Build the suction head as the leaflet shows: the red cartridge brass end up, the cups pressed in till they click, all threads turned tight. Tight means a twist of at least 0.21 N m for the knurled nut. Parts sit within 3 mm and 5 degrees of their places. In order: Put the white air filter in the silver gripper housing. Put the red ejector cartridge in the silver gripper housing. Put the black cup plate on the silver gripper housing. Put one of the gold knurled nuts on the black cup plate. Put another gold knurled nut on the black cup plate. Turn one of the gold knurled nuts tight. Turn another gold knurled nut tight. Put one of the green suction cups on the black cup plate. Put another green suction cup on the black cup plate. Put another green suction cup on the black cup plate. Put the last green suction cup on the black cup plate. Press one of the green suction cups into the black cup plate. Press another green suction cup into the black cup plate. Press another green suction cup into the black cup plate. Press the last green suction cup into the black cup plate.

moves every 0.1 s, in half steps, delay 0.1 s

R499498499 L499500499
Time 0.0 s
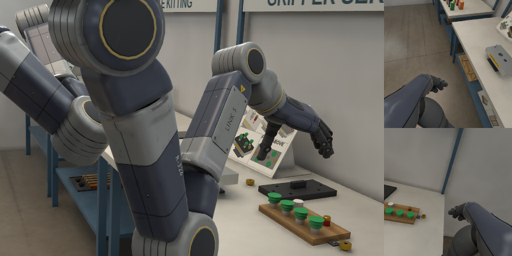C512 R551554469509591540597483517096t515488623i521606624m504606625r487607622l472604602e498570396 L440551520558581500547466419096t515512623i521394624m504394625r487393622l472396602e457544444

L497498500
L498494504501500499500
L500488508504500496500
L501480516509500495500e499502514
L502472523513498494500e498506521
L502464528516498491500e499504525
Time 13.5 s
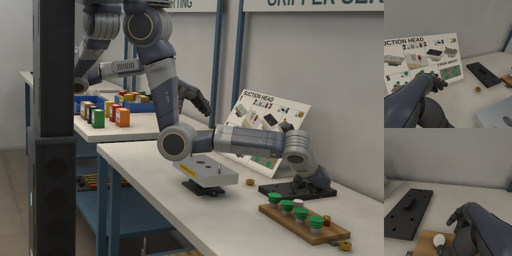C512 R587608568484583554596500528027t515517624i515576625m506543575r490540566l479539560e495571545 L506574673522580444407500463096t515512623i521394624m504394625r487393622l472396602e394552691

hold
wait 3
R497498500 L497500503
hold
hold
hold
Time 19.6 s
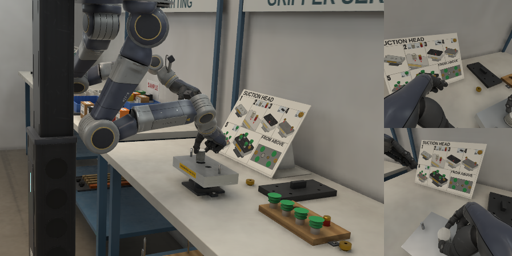C512 R514596621467583545581500559014t515526624i515566625m507545563r490542556l478541551e443569548 L506574674522580444407500463096t515512623i521394624m504394625r487393622l472396602e394552691

R502500496
R502500496
R500504497
R499506499
R497508497
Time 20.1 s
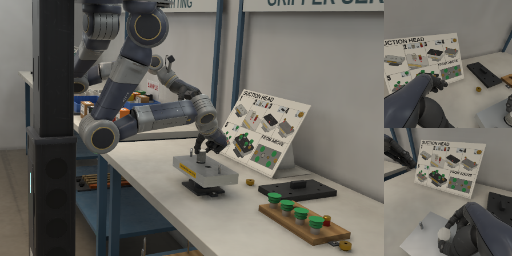C512 R515596621467583545581500559014t515526624i515566625m507545563r490542556l478541551e443569548 L506574674522580444407500463096t515512623i521394624m504394625r487393622l472396602e394552691

R497508497
R499508499
R499510499
R499510499
R499510499
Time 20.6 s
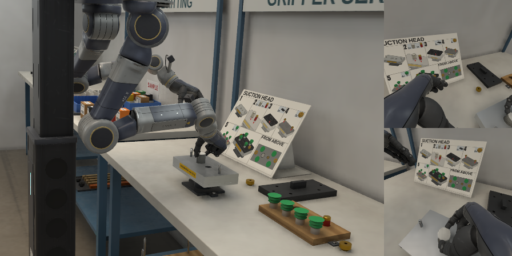C512 R515599621467583545581500559014t515526624i515566625m507545563r490542556l478541551e443569548 L506574674522580444407500463096t515512623i521394624m504394625r487393622l472396602e394552691

R499510499
R499508496
R499508496
R499508499
hold
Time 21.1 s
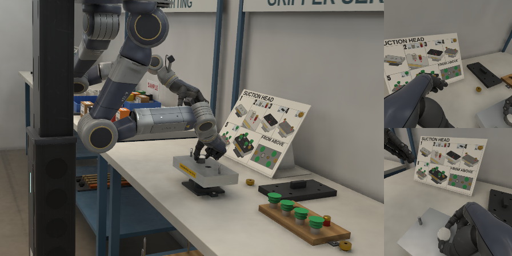C512 R515602621467583545581500559014t515526624i515566625m507545563r490542556l478541551e442569548 L506574674522580444407500463096t515512623i521394624m504394625r487393622l472396602e394552691

hold
hold
Rt500506499i501495499
Rt500499500i500499500
Rt500499500i500502500
Rt500497500i500503500
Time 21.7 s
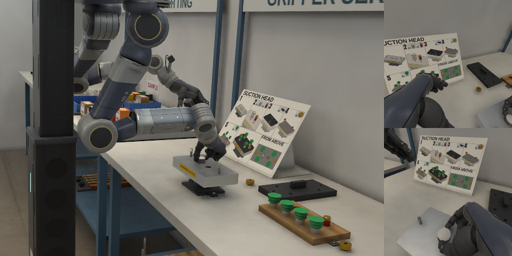C512 R515602621467583545581500559015t515526624i515566625m507545563r490542556l478541551e442569548 L506574674522580444407500463096t515512623i521394624m504394625r487393622l472396602e394552691

Rt500497500i500504500
Rt500495500i500505500m500499503r500499502l500499501
Ri500504500m500499506r500497503l501497503
Rr500499506l500498505
Rm500500506r500500504
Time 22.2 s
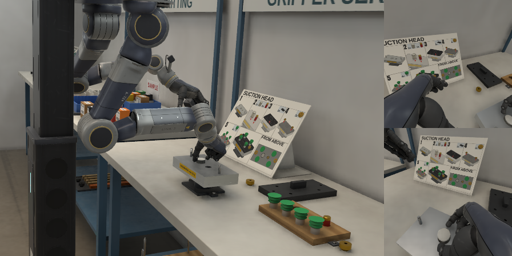C512 R515602621467583545581500559023t515520624i515573625m507544566r490541558l478540552e442569548 L506574674522580444407500463096t515512623i521394624m504394625r487393622l472396602e394552691

Ri500501500m500500505r500500503l500500502
Rm500499504r500500502l501500502
R499498496m500499503r500500502
R499490496t500503500i500498500r500500503l501500503
R500476497t501507499i501494499m500500499r500500501l500500501
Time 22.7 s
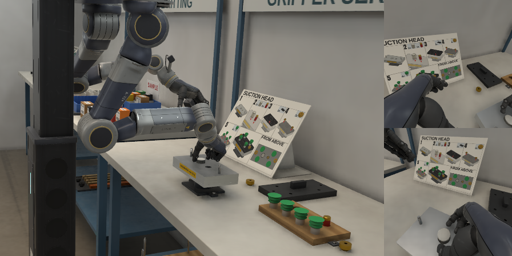C512 R515602621467583545581500559024t515519624i515574625m507543573r490540563l479539557e442569548 L506574674522580444407500463096t515512623i521394624m504394625r487393622l472396602e394552691

R508468490500502500500t500502500i500499500m500501500r500500502l500500502
R522466474500506500500t500505499i500495499m500500499r499500500l500501500
R540470455501512501500t499500500i499500500m499500501r500500501l500500501
R558478439501514501500t500505499i500495499m500500499r500500499l500500499
R567486428500516500500t500497501i500502501m500500501r500500501l500500501
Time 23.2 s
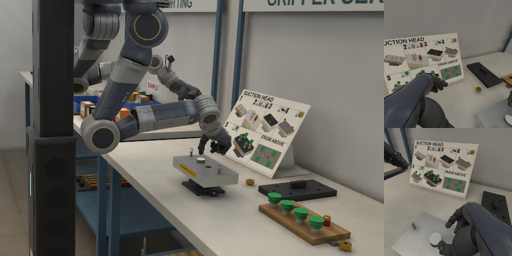C512 R520594616469582547584500555016t515525624i515569625m506543573r490540565l479539559e444570549 L506574674522580444407500463096t515512623i521394624m504394625r487393622l472396602e394552691

R570490425501520499500
R570494425501522499500r500500501
R568500427500522500500
R568502427500524500500
R568502427501524501500
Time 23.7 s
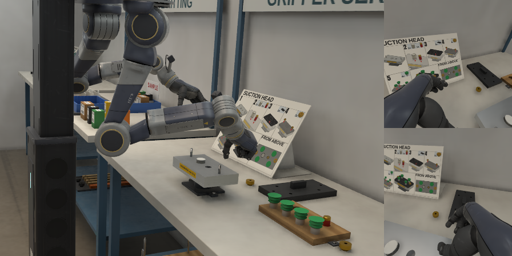C512 R540592596479582553593499538020t515522625i515571626m507543574r490540566l478539560e454573553 L506574674522580444407500463096t515512623i521394624m504394625r487393622l472396602e394552691

R568504427501524501500
R570506425500526500500
R570508428500526500500
R568508429500526500500
R568510427499526499500
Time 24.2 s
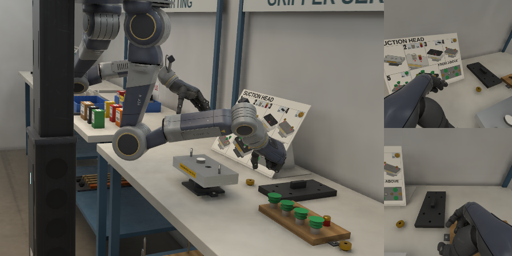C512 R560594576491581558599500515020t515522625i515571626m506543574r490540566l478539560e466575554 L506574674522580444407500463096t515512623i521394624m504394625r487393622l472396602e394552691

R568512427500524497500
R568512429501524499500
R568514429500524500500
R567518428500522500500
R565520429500520500500
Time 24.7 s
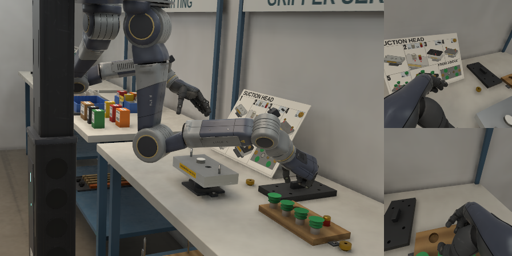C512 R581597556505581559600500492020t515522625i515571626m506543574r490540566l478539560e481575551 L506574674522580444407500463096t515512623i521394624m504394625r487393622l472396602e394552691

R559524438499516499500e548488478
R551526446499514499500
R536526462499510499500
R518526481499506499500
R505518493500504500500
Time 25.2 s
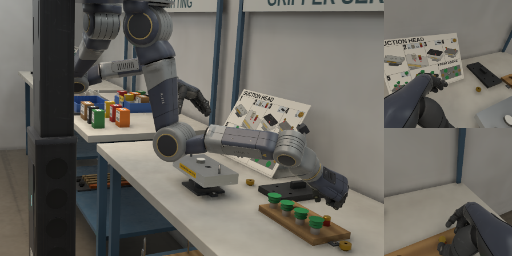C512 R597604540513581558598500478020t515522625i515571626m506543574r490540566l478539560e493571546 L506574674522580444407500463096t515512623i521394624m504394625r487393622l472396602e394552691

R499508499
hold
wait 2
R499498499
R499500501
R499506511
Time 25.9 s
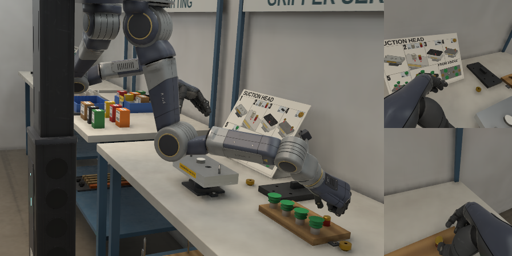C512 R597607540514581558597500476020t515522625i515571626m506543574r490540566l478539560e494571546 L506574674522580444407500463096t515512623i521394624m504394625r487393622l472396602e394552691

R499516523
R498526518
R498534510t500506500i500495500
R498528504t500507500
R497518500i500494500
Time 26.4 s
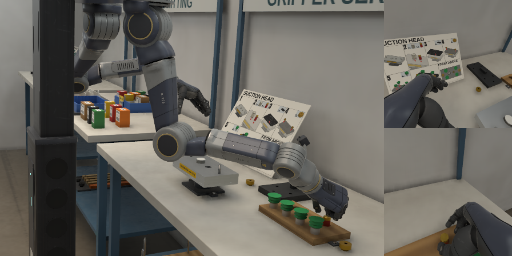C512 R598613543514581558597500476018t515523625i515570626m506543574r490540566l478539560e493572547 L506574674522580444407500463096t515512623i521394624m504394625r487393622l472396602e394552691

R499510499t500505500i500494500
Rt500505500i500494500
Rt500505500i500494500
Rt500502499i500497499
R497500500t500507498i501493498m500500499r500500499l501500499
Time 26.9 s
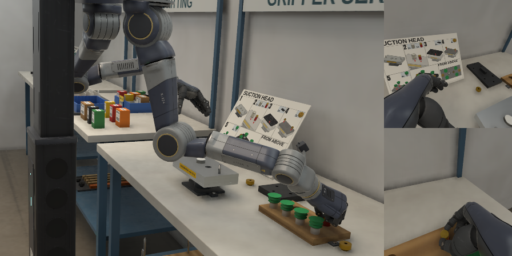C512 R598616543514581558597500476007t515531625i515563626m507543574r490540566l478539560e493572547 L506574674522580444407500463096t515512623i521394624m504394625r487393622l472396602e394552691

Rt501511496i502489496m500500497r500500497l501500497
Rt501512496i502489496
Rt501513496i502488496m500500497r500500497l501500497
Rm500500497r500500497l501500497
Rm500500497
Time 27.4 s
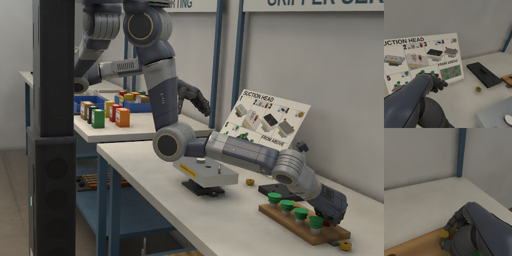C512 R598616544514581557597500476006t515532624i516561625m507543571r490540563l479539557e493572547 L506574674522580444407500463096t515512623i521394624m504394625r487393622l472396602e394552691

Rm500500497r500500497l500500498
hold
Rm500500497r500501497l500500498
hold
Rm500500497r500501498l500501498
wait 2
R497486500m500501498r499501499l500501499
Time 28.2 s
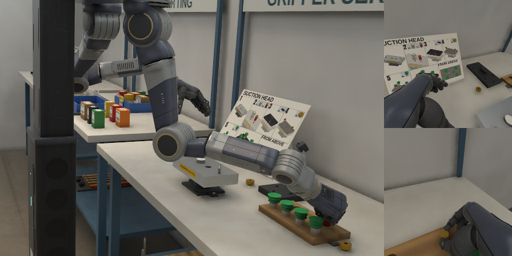C512 R598616544514581557597500476006t515532624i516561625m507544564r490541557l479540552e493572547 L506574674522580444407500463096t515512623i521394624m504394625r487393622l472396602e394552691

R497474500
R494462503
R487456509500502500500r500502499l500501500
R472456523500504500500
R453460538500504500500
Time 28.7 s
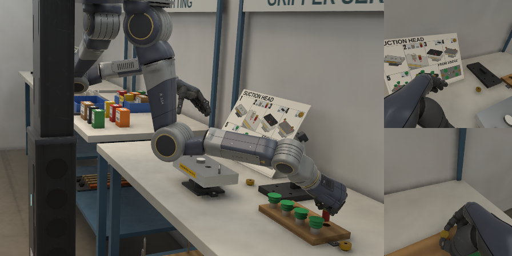C512 R596608544515581557597500475006t515532624i516561625m507545563r490542556l478541551e491572548 L506574674522580444407500463096t515512623i521394624m504394625r487393622l472396602e394552691

R438464551500506500500
R428466558500508500500
R425470560500508500500
R424474562500508500500
R422478563501510499500
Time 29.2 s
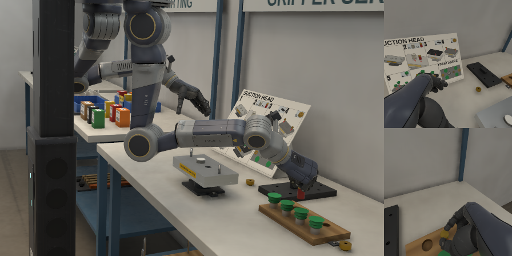C512 R580599558518581555595500469006t515532624i516561625m507545563r490543556l478542551e471575553 L506574674522580444407500463096t515512623i521394624m504394625r487393622l472396602e394552691

R422480563503510500500
R423482565501510501500
R423484565500510500500
R422486563500510500500e419470501
R421488562501510501500
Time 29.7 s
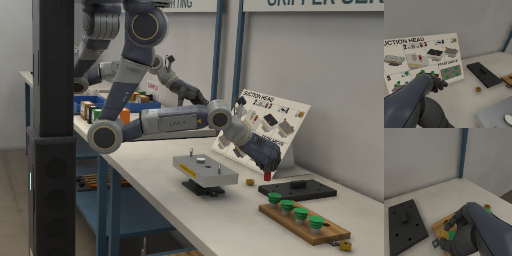C512 R558593576524581553591499459006t515532624i516561625m507545563r490543556l478542551e445570553 L506574674522580444407500463096t515512623i521394624m504394625r487393622l472396602e394552691

R422490563501512501500
R421492564500510500500e432456503
R422492563500510500500e444460486
R424494562500510500500e459468473
R427500559500508500500e469474475
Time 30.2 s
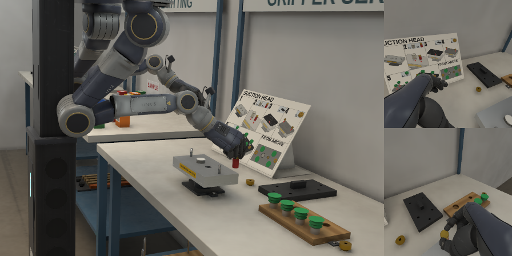C512 R537590595529581550586500450006t515532624i516561625m507545563r490543556l478542551e426559553 L506574674522580444407500463096t515512623i521394624m504394625r487393622l472396602e394552691

R432506554500506500500e478482479
R446510541501506499500e487488485
R459514532e496496487
R475518517e502500490
R490520504e502500496
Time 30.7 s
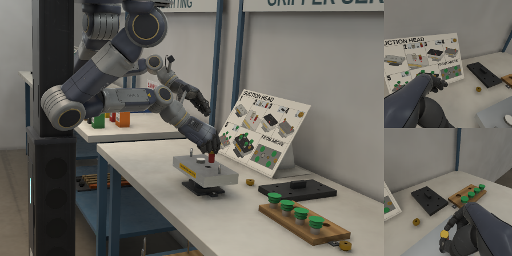C512 R520592609533581549583499445006t515532624i516561625m507545563r490543556l478542551e420554548 L506574674522580444407500463096t515512623i521394624m504394625r487393622l472396602e394552691

R497514497e501500499
R500504497
hold
hold
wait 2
R500500497
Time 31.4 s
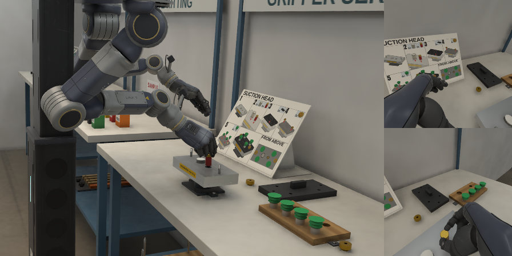C512 R519595610533581549583500445006t515532624i516561625m507545563r490543556l478542551e421554547 L506574674522580444407500463096t515512623i521394624m504394625r487393622l472396602e394552691

R502500496
hold
R500498497500502500500t502513497
hold
hold
hold
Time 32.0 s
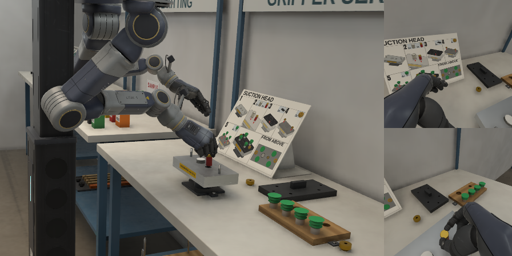C512 R519595609533581548583500444006t515532625i516561625m507545563r490543556l478542551e421555547 L506574674522580444407500463096t515512623i521394624m504394625r487393622l472396602e394552691

R499504496
R499506496
R499506499
R499506499
R500508497
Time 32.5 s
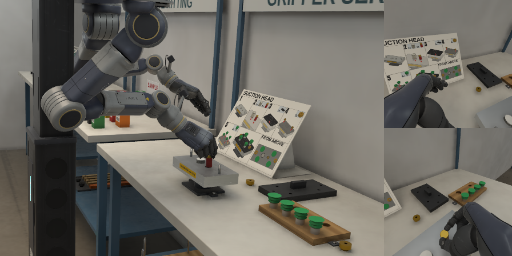C512 R519596609533581549583500444006t515532625i516561625m507545563r490543556l478542551e421555547 L506574674522580444407500463096t515512623i521394624m504394625r487393622l472396602e394552691

R499508496
R499512496
R500516497501500501500
R500498497500500500500
hold
